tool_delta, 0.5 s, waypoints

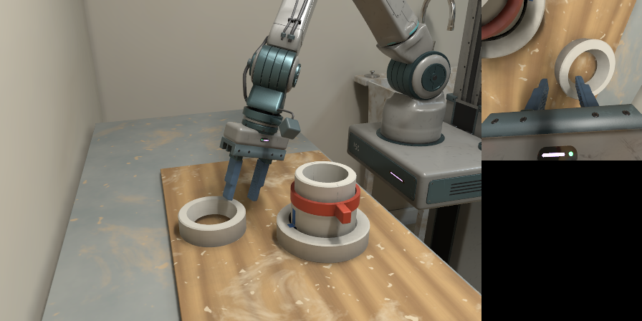R -10 352 682, -28 95 -16, -80 -33 -50, 44. Base. Camera 416, -1 39 92, 100 3 0

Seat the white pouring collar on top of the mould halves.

R501499528 B500500500
